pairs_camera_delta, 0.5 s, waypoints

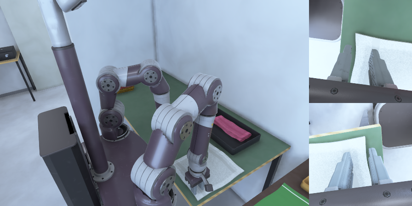R 191 380 866, 12 82 56, -87 36 -34, 30. L 84 289 1029, 15 84 52, 87 -37 34, 32. Base. Camera 1629, -7 -85 -52

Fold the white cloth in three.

R: position x=+6 y=+38 z=+25 rotation rx=-0.6 ry=-0.1 rz=+0.2 | L: position x=+5 y=+39 z=+25 | base forward=+0 left=+0 turn_left=+0.0
